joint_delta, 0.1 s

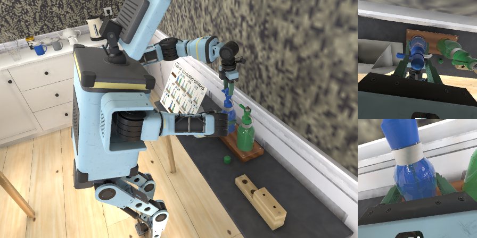R joints 92 7 -123 87 -13 -88 125, 582 -24 109, 99 -1 -14, -1 -100 0, 83. L joints 115 -2 -89 55 92 -93 50, 575 -23 281, 1 1 -100, -12 -99 -1, 44. Torso joints 452. Base. Camera -20 -923 941, 26 75 -61, 91 -40 -11

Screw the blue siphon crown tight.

R500501499501500499499490 L505497490494511502788500 B500500500
